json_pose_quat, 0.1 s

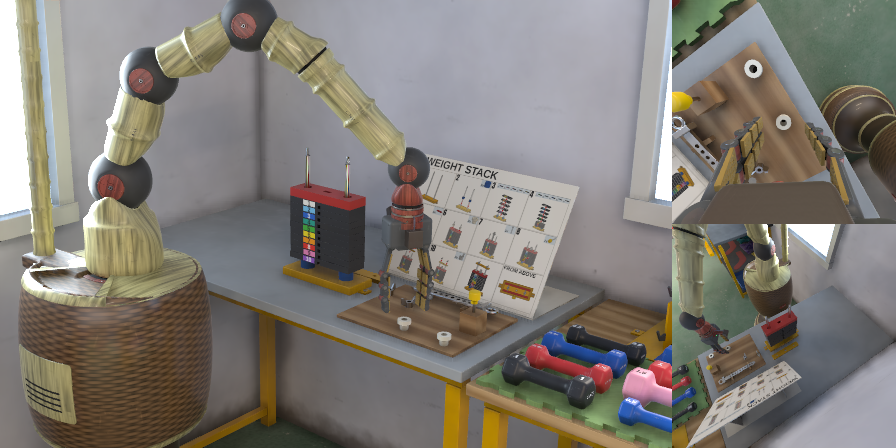R 335 -501 791, 0 0 -100, -84 54 0, 68. Base. Camera -1257 -1561 1562, 75 58 -30, 62 -79 1
{"arm": {"position": [0.335, -0.501, 0.791], "rotation": [0.001, 0.479, -0.878, -0.002], "gripper": 0.068}, "base": [0.000, 0.000, 0.000]}

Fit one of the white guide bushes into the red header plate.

{"arm": {"position": [0.336, -0.502, 0.784], "rotation": [0.004, 0.479, -0.878, 0.002]}}
